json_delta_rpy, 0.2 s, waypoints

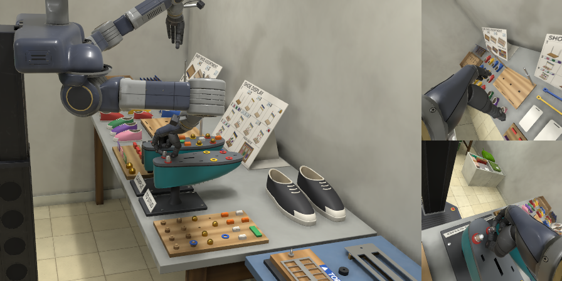R 350 13 154, -3 4 -100, -62 79 5, 4, tips 17 33 106, 18 60 108, 7 44 64, -10 41 58, -21 40 52. L 539 558 430, -1 0 -100, -35 -94 0, 96, tips 15 12 123, 21 -106 124, 4 -106 125, -13 -107 122, -28 -104 102. Base. Camera -43 -1451 753, 33 88 -33, 94 -33 6

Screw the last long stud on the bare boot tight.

{"right": {"position": {"x": -2.4, "y": 0.4, "z": -0.1}, "rotation": {"roll": 0.2, "pitch": 0.0, "yaw": -1.9}, "grip": 0.00, "thumb": {"thumb_x": 1.2, "thumb_y": 8.4, "thumb_z": -4.4}, "index": {"index_x": 1.4, "index_y": -9.0, "index_z": -4.4}, "middle": {"middle_x": 0.0, "middle_y": 0.8, "middle_z": -0.9}, "ring": {"ring_x": -0.1, "ring_y": 0.2, "ring_z": -0.2}, "little": {"little_x": 0.2, "little_y": 0.7, "little_z": -1.1}}, "left": {"position": {"x": -0.3, "y": 0.6, "z": -0.9}, "rotation": {"roll": -0.1, "pitch": 0.0, "yaw": 0.0}}, "base": {"forward": 0.4, "left": 0.2, "turn_left": 0.0}}
